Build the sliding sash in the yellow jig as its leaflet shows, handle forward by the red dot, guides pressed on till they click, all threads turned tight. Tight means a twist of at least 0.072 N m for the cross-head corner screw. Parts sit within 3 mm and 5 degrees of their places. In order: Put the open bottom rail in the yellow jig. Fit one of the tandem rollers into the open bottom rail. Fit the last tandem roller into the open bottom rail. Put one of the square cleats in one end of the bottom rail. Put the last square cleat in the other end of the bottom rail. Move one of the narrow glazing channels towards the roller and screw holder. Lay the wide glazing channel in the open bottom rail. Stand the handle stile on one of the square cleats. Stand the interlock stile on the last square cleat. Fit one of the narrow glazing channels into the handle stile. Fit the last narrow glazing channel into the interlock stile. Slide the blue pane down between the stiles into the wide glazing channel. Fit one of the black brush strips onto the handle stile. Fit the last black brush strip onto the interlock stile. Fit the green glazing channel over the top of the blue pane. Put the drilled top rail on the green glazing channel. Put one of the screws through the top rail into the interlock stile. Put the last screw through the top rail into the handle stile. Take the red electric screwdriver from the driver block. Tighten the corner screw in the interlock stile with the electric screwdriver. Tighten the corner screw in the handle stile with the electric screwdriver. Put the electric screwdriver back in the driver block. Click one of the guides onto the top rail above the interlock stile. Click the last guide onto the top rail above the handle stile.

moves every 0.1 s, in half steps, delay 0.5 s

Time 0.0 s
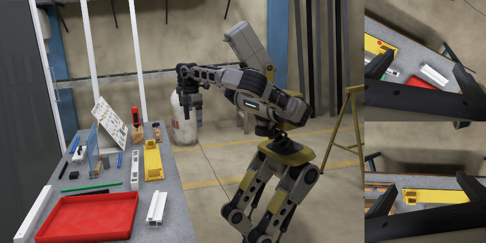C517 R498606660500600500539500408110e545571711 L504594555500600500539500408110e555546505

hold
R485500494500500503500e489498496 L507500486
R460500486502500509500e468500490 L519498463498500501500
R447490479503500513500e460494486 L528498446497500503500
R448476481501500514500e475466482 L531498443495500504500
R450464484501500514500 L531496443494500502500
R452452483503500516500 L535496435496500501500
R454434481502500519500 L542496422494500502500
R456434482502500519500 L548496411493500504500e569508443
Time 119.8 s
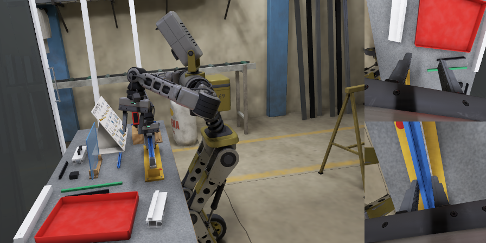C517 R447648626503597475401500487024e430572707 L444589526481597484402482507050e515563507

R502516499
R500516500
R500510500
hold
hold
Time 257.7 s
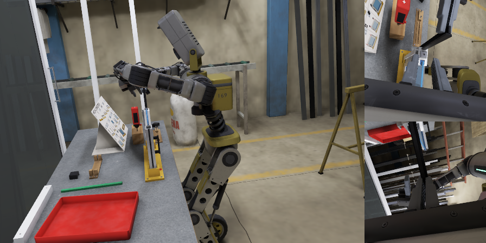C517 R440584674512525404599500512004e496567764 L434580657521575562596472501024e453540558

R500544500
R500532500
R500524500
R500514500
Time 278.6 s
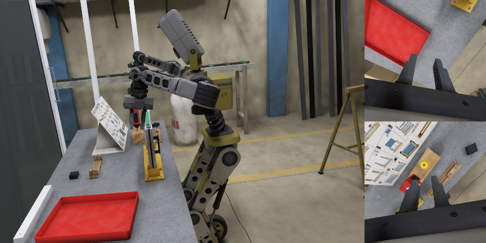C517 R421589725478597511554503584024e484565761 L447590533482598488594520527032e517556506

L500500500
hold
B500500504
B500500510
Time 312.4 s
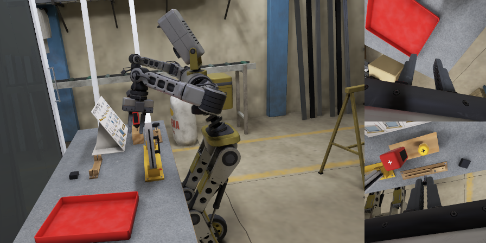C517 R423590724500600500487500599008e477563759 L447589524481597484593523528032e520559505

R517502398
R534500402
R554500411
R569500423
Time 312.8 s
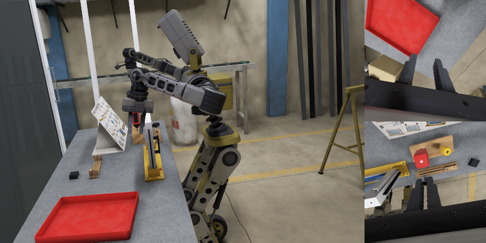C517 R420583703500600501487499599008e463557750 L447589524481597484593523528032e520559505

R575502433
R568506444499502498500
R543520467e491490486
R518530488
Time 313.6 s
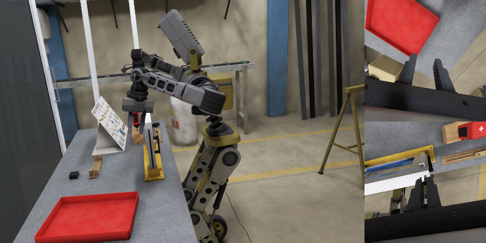C517 R440584667500600501488499599008e450547736 L447589524481597484593523528032e520559505

R500508497
R502516496
R502522499
R500524500
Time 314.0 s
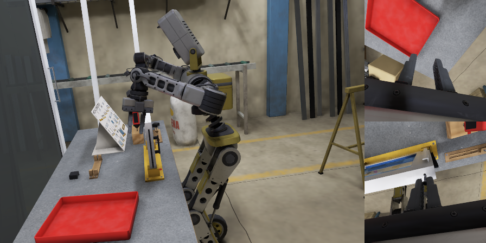C517 R441588667500600500488500599008e450548737 L447589524481597484593523528032e520559505

R500528500
R500528500
R500518500
hold
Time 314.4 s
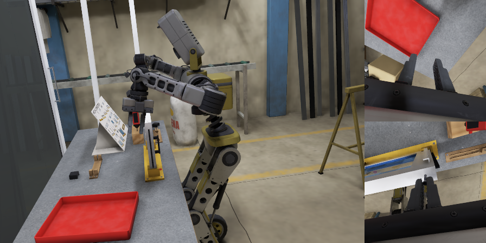C517 R441591666500600500488500599008e450549737 L447589524481597484593523528032e520559505

hold
hold
R500498500500500500515
hold
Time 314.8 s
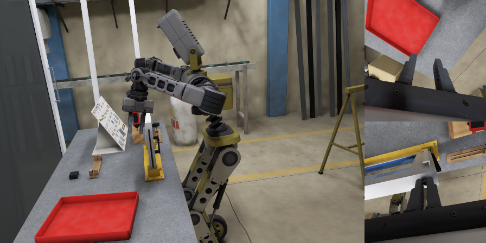C517 R441596666500600500488500599008e450552737 L447589524481597484593523528032e520559505

hold
hold
hold
hold
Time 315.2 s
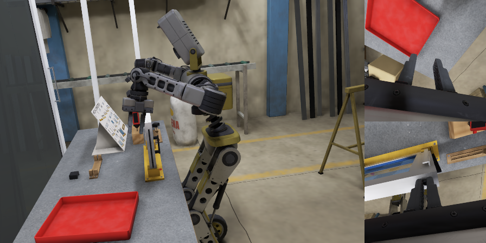C517 R441596666500600500488500599013e450552737 L447589524481597484593523528032e520559505

R500476500
R499454506
R501452530500508500500
R504464561500516500500
R504480587500522500500
R503494598500524500500
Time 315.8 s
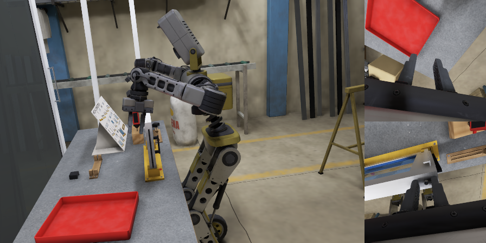C517 R442596666500600500488500599023e450551737 L447589524481597484593523528032e520559505

R504500603500526500500
R506500601502526499503
R506502601502528499500
R504508603503528500500
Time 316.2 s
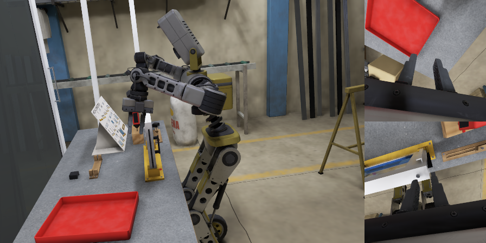C517 R442586675500600500495500600023e458551746 L447589524481597484593523528032e520559505

R503524598503528500500
R504540590500530500500
R503562576500532500500
R503580560503532500500
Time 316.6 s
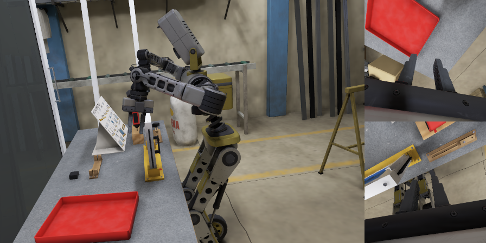C517 R443586697500600499515501599026e477559758 L447589524481597484593523528032e520559505

R502590543503528500500e558524504
R501596533500526500500e548520502 Le497504500
R501598530500526500500e541510500
R500598528501526502500e533502499
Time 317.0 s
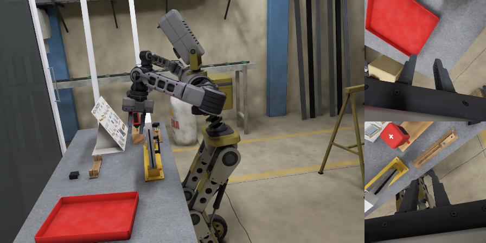C517 R444593718500600499537501593026e495567763 L447589524481597484593523528032e520559505

R502598527501528502500e524502498
R502596527500526500500e518502500
R502592527500524500500e507500499
R500586526501524502500
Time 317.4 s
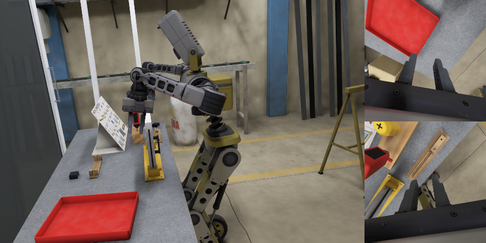C517 R444613727501600500556500583026e506570764 L447589524481597484593523528032e520559505

R500568518500520503500
R501548514500512500500
R501524507500506500500
hold
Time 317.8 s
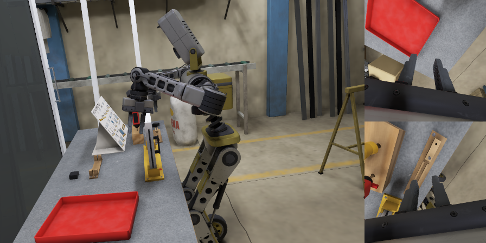C517 R445634733501600500571499570026e509571764 L447589524481597484593523528032e520559505

R500500500
hold
R500502500
R502514499
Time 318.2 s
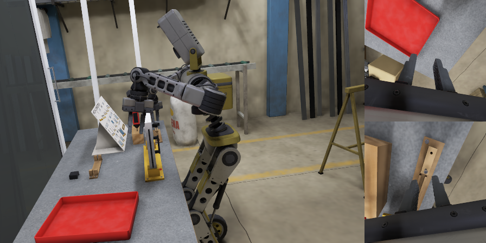C517 R445648737501600500579499561026e508570764 L447589524481597484593523528032e520559505

R502526499
R502532499
R500534500498500501500
R500532500
R500526500
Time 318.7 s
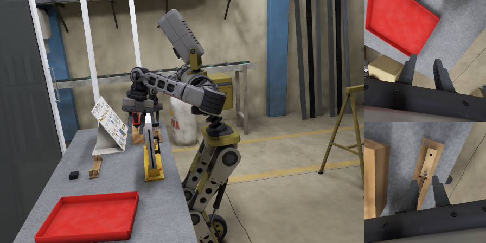C517 R445648737500600500580500561026e507570764 L447589524481597484593523528032e520559505

R500514500
R500504500
hold
R500500500500500500474
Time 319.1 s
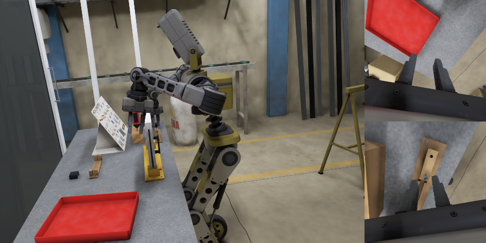C517 R445655737500600499580500561026e504570764 L447589524481597484593523528032e520559505

hold
hold
hold
hold
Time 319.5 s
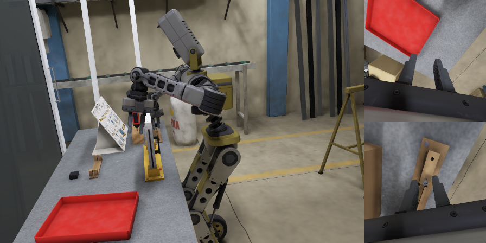C517 R445658737500600499580501561026e503569764 L447589524481597484593523528032e520559505

hold
R500474500
R499446496
R501426479e526504500
R502414465e517508499
R502408455e502506499
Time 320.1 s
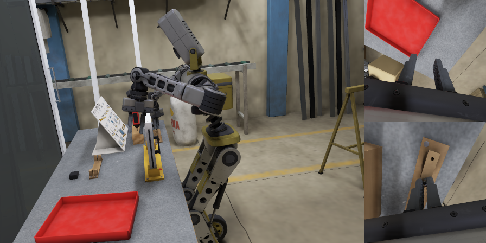C517 R445658737500600499580501561007e503569764 L447589524481597484593523528032e520559505

R502406449e486502499
R501406445e474498500
R503404443e466500500
R503404443
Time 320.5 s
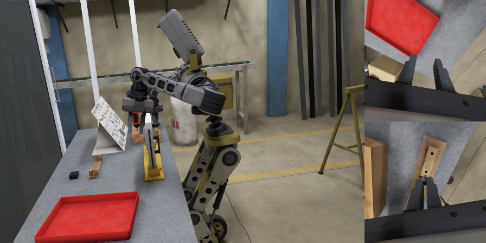C517 R445646734499600499580501561007e509570764 L447589524481597484593523528032e520559505

R502406446
R502406446
R503404443
R502408439
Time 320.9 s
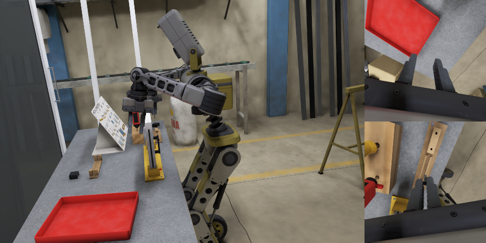C517 R446625723499600500580501561007e505570764 L447589524481597484593523528032e520559505

R502412433
R502426421
R503440409e411438454
R504462398
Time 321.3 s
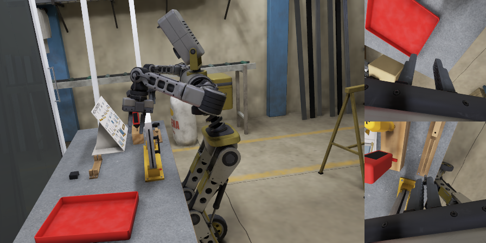C517 R446604712499600500580501561007e492566763 L447589524481597484593523528032e520559505

R505480392
R503492391
R505498390499500498500
R504500388
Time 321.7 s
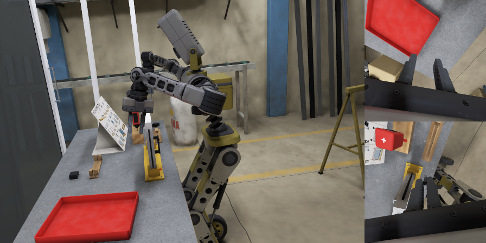C517 R447587696499600500579501561007e473555756 L447589524481597484593523528032e520559505

R504502388e440458402
R505502390e450462399
R505500390e459466394
R504500388
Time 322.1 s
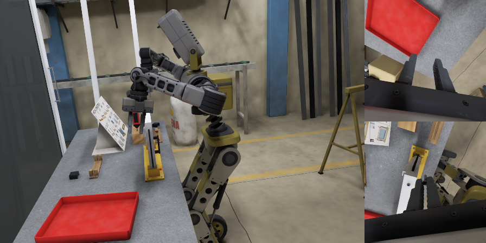C517 R448583673500600500580500561007e455544740 L447589524481597484593523528032e520559505

R504502388
R504502388
R504500388
R504500388
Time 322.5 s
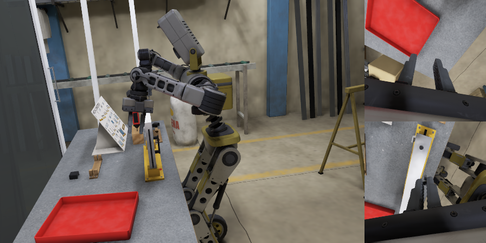C517 R449583650500600501580499561007e443536718 L447589524481597484593523528032e520559505

R502502389
R502502389
R502502389
R502502395
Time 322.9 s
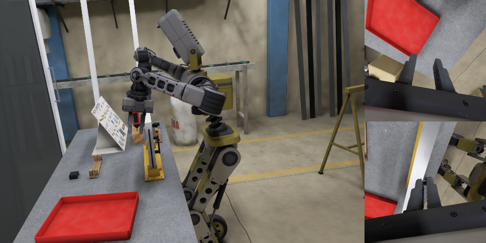C517 R450583626500600501580499561007e439532694 L447589524481597484593523528032e520559505

R502506408
R500520440498500501500
R498532473
R496524493
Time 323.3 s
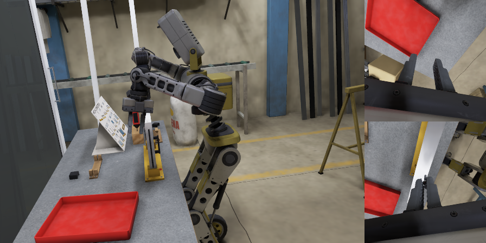C517 R451583602501600501580499561007e442532670 L447589524481597484593523528032e520559505

hold
hold
hold
R501508502
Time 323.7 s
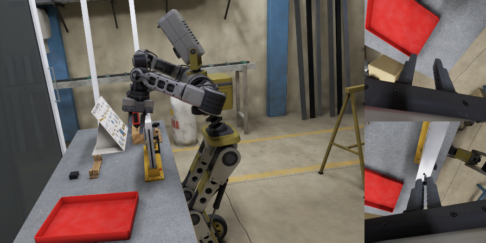C517 R452586586500600501580500561007e446535657 L447589524481597484593523528032e520559505

R503518500
R503524500
R502524499
R499526498
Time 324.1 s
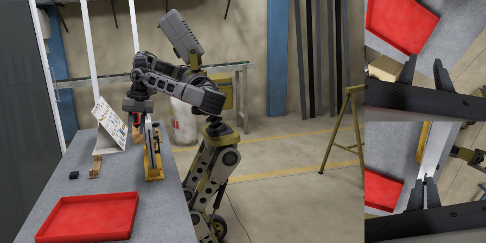C517 R452588585500600500580500561007e446535657 L447589524481597484593523528032e520559505

R500528500
R500520500
hold
hold
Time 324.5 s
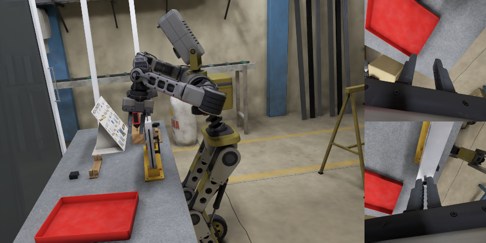C517 R452592585500600500580500560007e445537657 L447589524481597484593523528032e520559505

hold
R500498500500500500515
hold
hold
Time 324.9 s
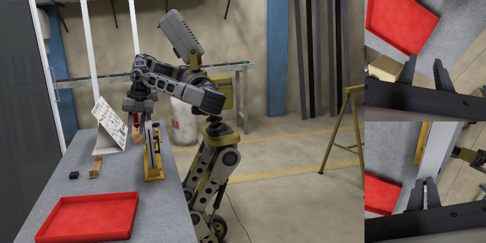C517 R452596585500600500580500561007e444538657 L447589524481597484593523528032e520559505

hold
hold
hold
R498476501
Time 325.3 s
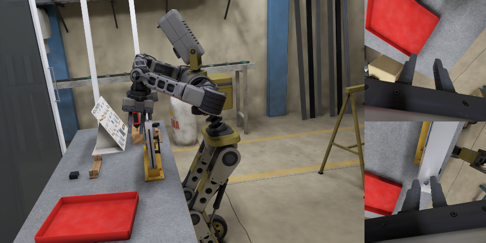C517 R452596585500600500580500561022e444538657 L447589524481597484593523528032e520559505

R498454507500498500500
R492452535503492503500
R482464566505484506500
R476480590508480509500
R473494603509478511500
R473500605509476511500
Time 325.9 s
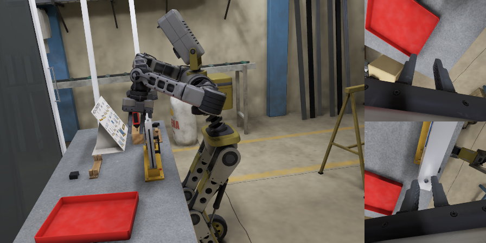C517 R452591586500600500579500561022e445536658 L447589524481597484593523528032e520559505

R473500605510476510540
R471500607510476510540
R470500605509476511540
R470500605509476511516
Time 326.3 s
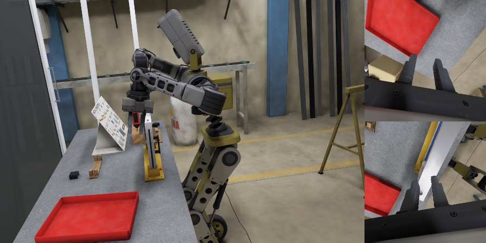C517 R447586603493600504570502571022e442531673 L447589524481597484593523528032e520559505

R473500605510476510500
R471500604509476511500
R471498604509476511500
R473498603506476511500
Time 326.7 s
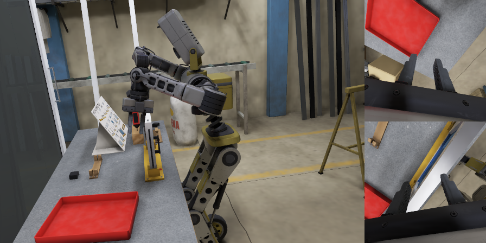C517 R441586626484598508556503583065e440531694 L447589524481597484593523528032e520559505

R474498597506478511500
R478500583506482511500
R480500571505484509500
R479504572502482509500
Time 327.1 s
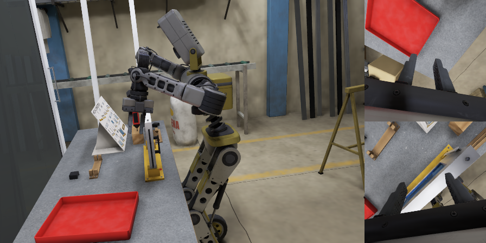C517 R435586649474596510539501592072e443534716 L447589524481597484593523528032e520559505

R476512582503480510500
R476526587503478513500
R476540587503476513500
R476554584501474514500
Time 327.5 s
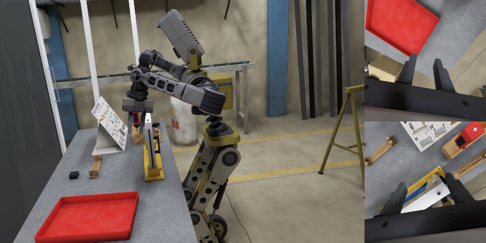C517 R430586668466594509525500597072e452541735 L447589524481597484593523528032e520559505

R478564577501474514500
R480568571500476513500
R481564562500478513500
R487552550500482510500
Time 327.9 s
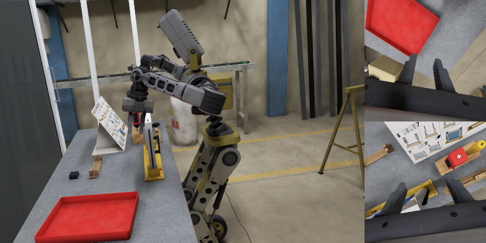C517 R425591686457590503508500600072e468554753 L447589524481597484593523528032e520559505

R491536536501488507500
R494518518
R497506505
R500502500500500500500
